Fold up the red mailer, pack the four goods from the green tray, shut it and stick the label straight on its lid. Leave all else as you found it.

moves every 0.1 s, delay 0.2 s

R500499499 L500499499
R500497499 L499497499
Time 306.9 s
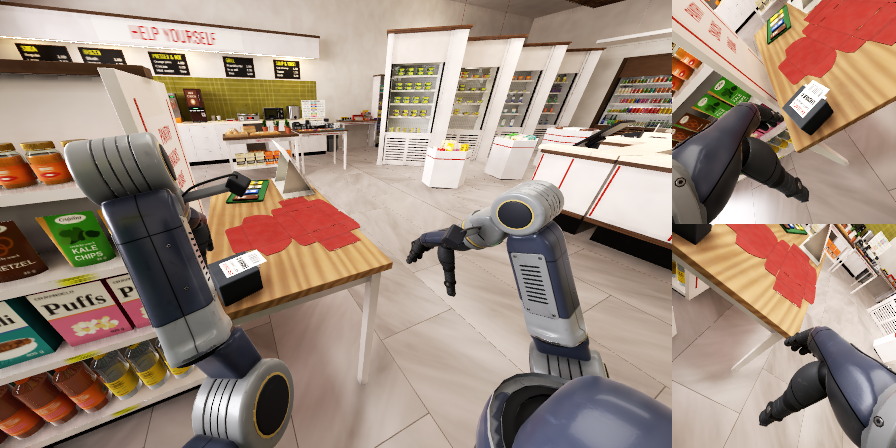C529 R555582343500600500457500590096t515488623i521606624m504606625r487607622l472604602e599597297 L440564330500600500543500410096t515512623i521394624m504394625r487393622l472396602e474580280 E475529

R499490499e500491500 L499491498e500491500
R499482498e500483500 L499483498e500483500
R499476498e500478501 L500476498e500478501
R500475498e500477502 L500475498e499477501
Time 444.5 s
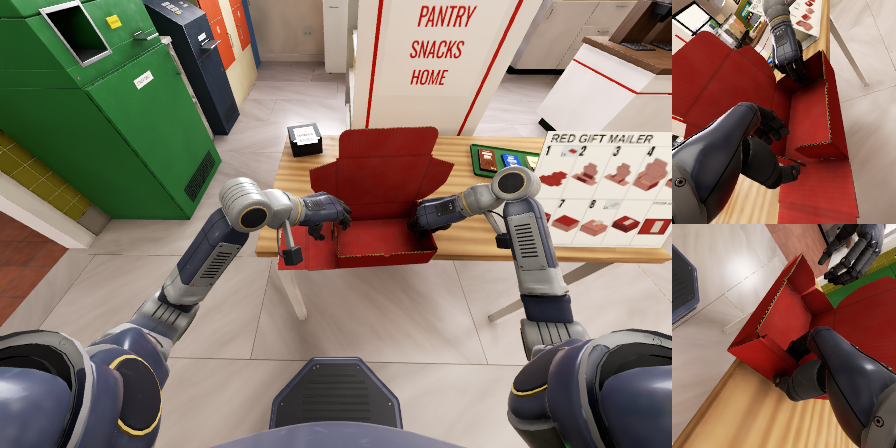C552 R562621338501596526400502497003t516538624i521556624m506557622r490544555l478541551e601609265 L500606325516596522416525452046t515484624i521423626m504423626r488422621l473420609e419615272 E500552

Rt503532484i499484493 L498510482498489493500t500502500
L498515488499492496500l500499500
L499515497500496498500
L500513503
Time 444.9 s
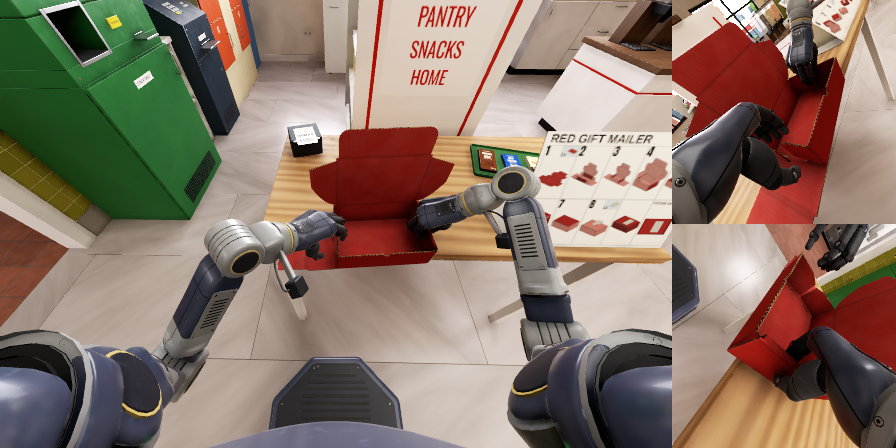C552 R562621338501596526400502497003t516538624i521556624m506557622r490544555l478541551e601609266 L499609317524594523431533436051t515486624i521420626m504420626r488419621l473417609e430626251 E500552

L499513506
Rt502531484 L499512506
L500509503m501504500
hold
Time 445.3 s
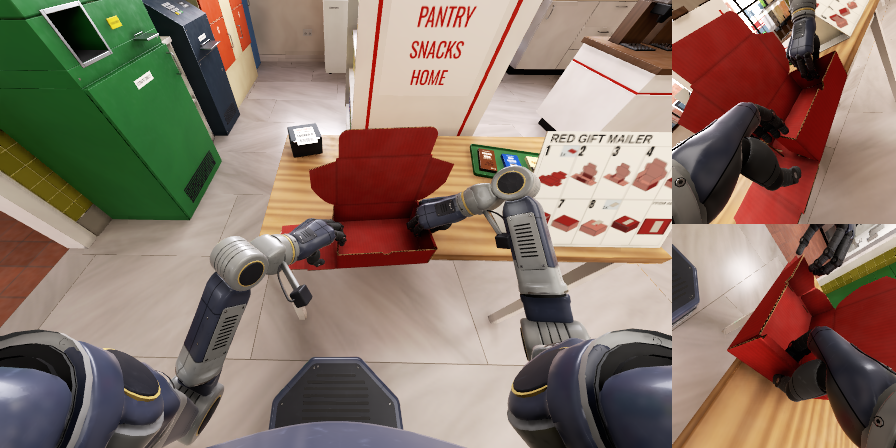C552 R562621338501596526400502497003t516538624i521556624m506557622r490544556l478541551e601609266 L499614319525594525433535435053t515487624i521420626m504416625r488419621l472417609e436628244 E500552

Lm500505500
hold
R499504500 Lm500506501
R499507500 Lm500506501
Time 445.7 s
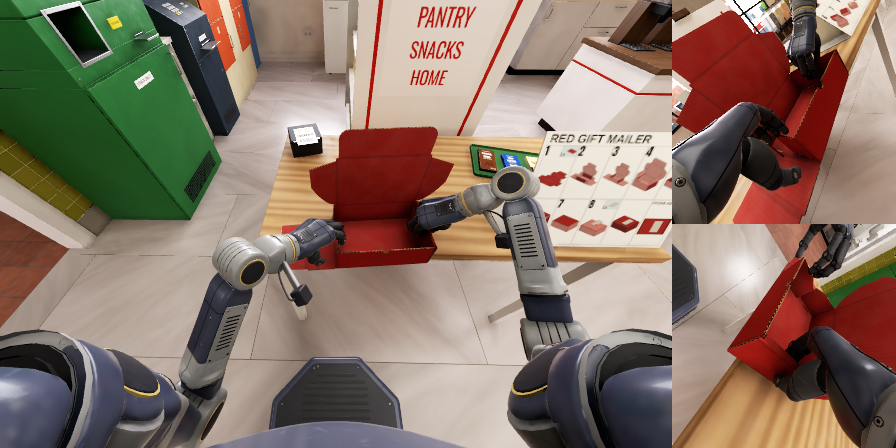C552 R562621339501596526400502497003t516538624i521556624m506557622r490544555l478541551e601609266 L499614320526593526433536435053t515487624i521420626m504417624r488419621l472417609e437628243 E500552

R499512500
R500516500 Lm500507501
R500519500t504532484i500487495m500492496
R500521501 Lm500508501
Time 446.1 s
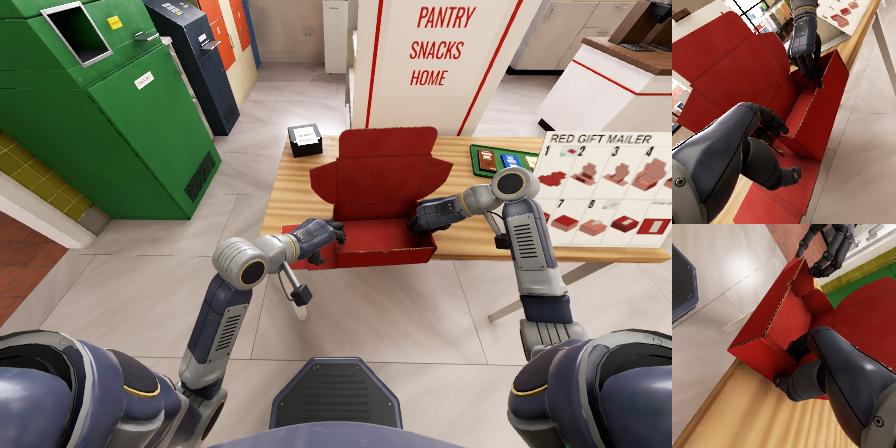C552 R562622339501596528400502497003t516537624i521555624m506556622r490544555l478541551e600609266 L499614320526593526433537435053t515487624i521420626m504417625r488419621l472417609e437628244 E500552

R500522500 Lm500509500
R500520500
R501516500 Lm500510500
R501510500 Lm501510500
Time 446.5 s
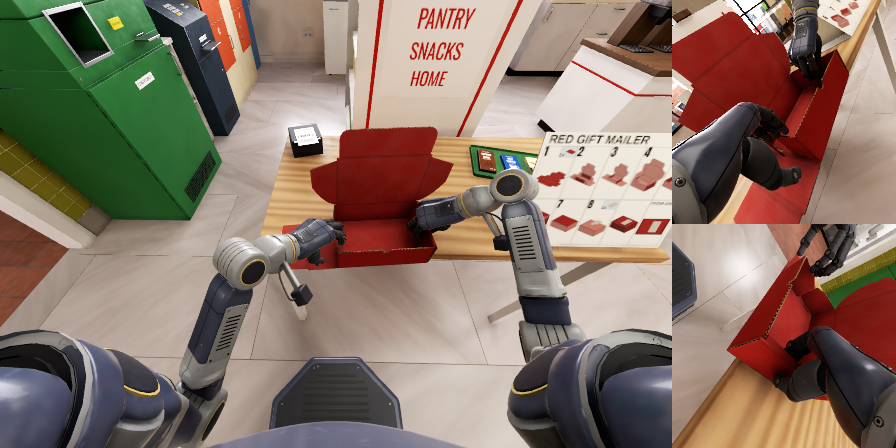C552 R562622340501596529400502497003t516537624i524554624m506556622r490544555l478541551e601610266 L499614320526593526433537435053t515487624i521420626m503417626r488419621l472417609e438628244 E500552

R500504500
R500503500
Lm500509500
Lm500509500
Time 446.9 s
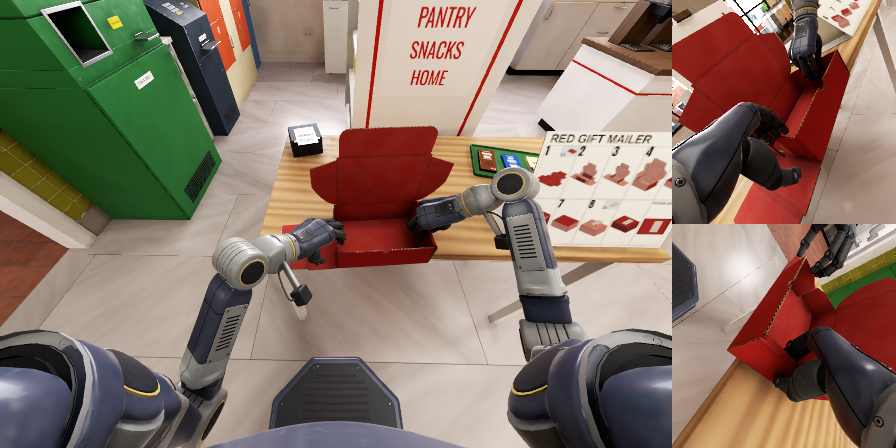C552 R562621339501596527400502497003t516537624i524555624m506556622r490544555l478541551e600609266 L499614320526593526433537435052t515487624i521420626m504419625r488419621l472417609e437628243 E500552

hold
hold
L497495500497501503500
L494483501496503503500
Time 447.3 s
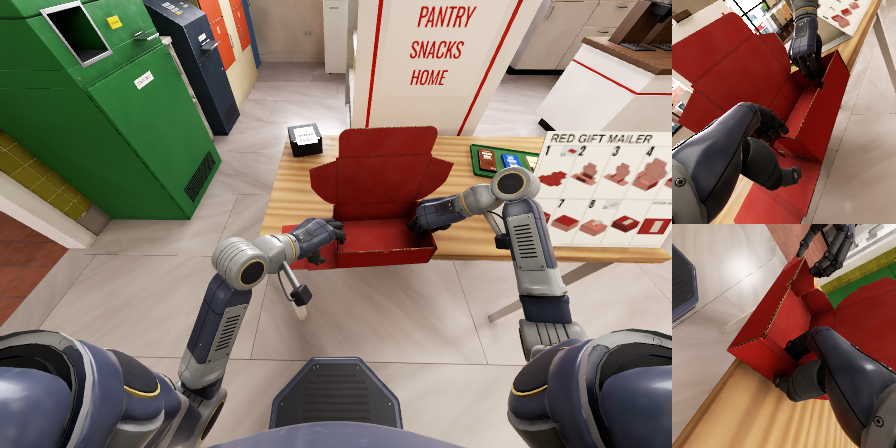C552 R562622339501596527400502497003t516537624i524555624m506556622r490544555l478541551e600609266 L499614320526593526433537435052t515487624i521420626m504419625r488419621l472417609e437628243 E500552

L489480505496507504500m501503499
L483485508496511505500m500495500
L480489509496513506500m500493500
L479490509496513506500
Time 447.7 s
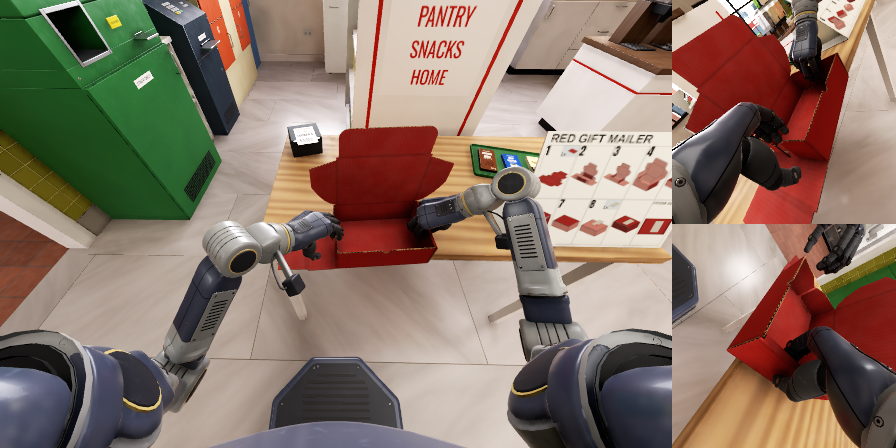C552 R562621338501596527400502497003t516537624i524555624m506556622r490544555l478541551e600609265 L495608321522595520427530439048t515487624i521420626m504427625r488419621l472417609e421620262 E500552

L479491508496512506500m500497500
L481491508496512505500e481477520
L489494505497507503500
L496498501499502501500
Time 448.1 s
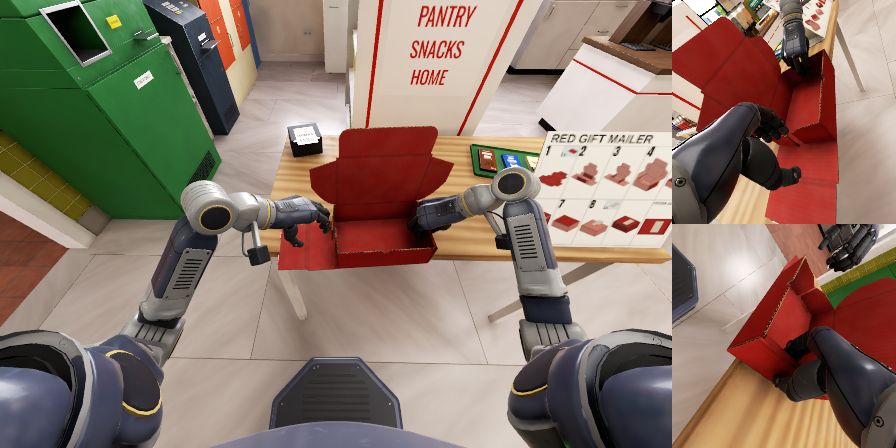C552 R562622338501596527400502497003t516537624i524555624m506556622r490544555l478541551e600609265 L486604324517598510414519453052t515487624i521420626m504420625r488419621l472417609e411610273 E500552

hold
hold
hold
hold
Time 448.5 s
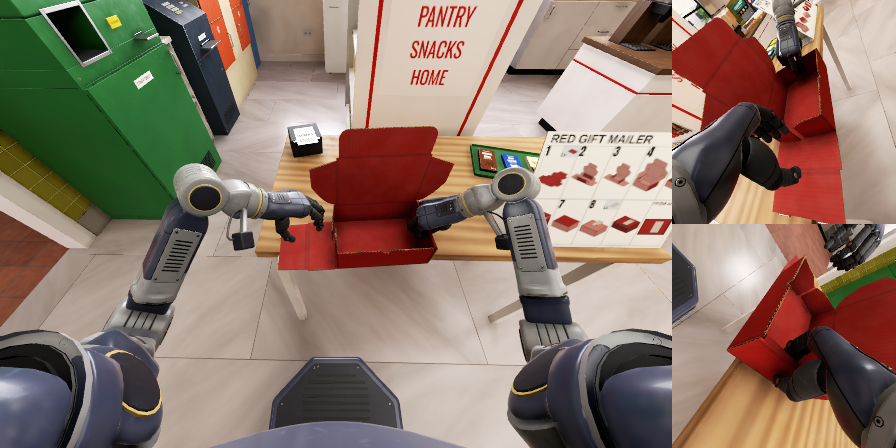C552 R562622338501596527400502497003t516537624i524555624m506556622r490544555l478541551e600609265 L484603325515598508412517456052t515487624i521420626m504420625r488419621l472417609e410609274 E500552

hold
L501500499
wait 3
L508503509502493497500
L517506519505486494500
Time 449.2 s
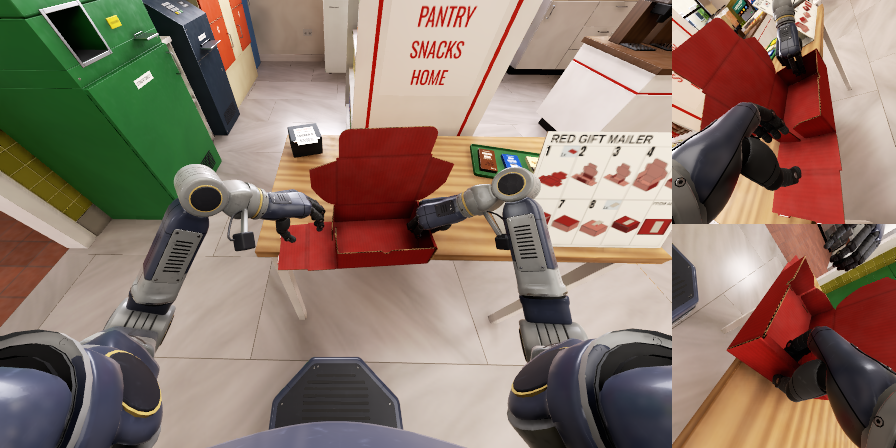C552 R562622338501596527400502497003t516537624i524555624m506556622r490544555l478541551e600609265 L484603325515598508412517456052t515487624i521420626m504420625r488419621l472417609e410609274 E500552

L520508521506484492500
L520509520505485492500
L516513517504487494500
L511517511504490496500
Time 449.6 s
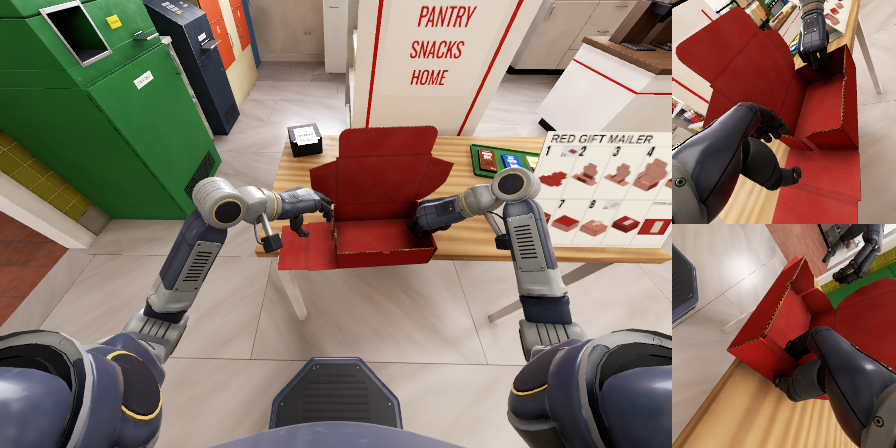C552 R562622338501596527400502497003t516537624i524555624m506556622r490544555l478541551e600609265 L492606334523596519426529440052t515487624i521420626m504420625r488419621l472417609e417615271 E500552

L506517503
L502515497
L500513494
L500511493
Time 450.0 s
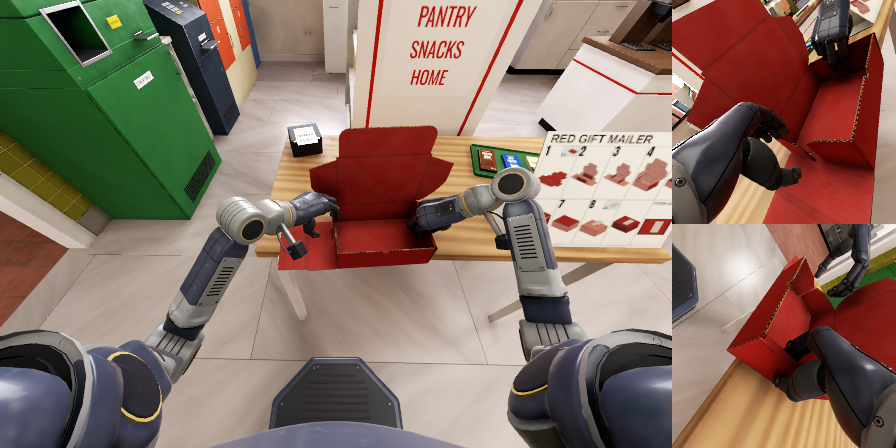C552 R562622338501596527400502497003t516537624i524555624m506556622r490544555l478541551e600609265 L496612337524594524432534435052t515487624i521420626m504420625r488419621l472417609e422619265 E500552

L500509496
hold
Lm500506501
Lm500507501
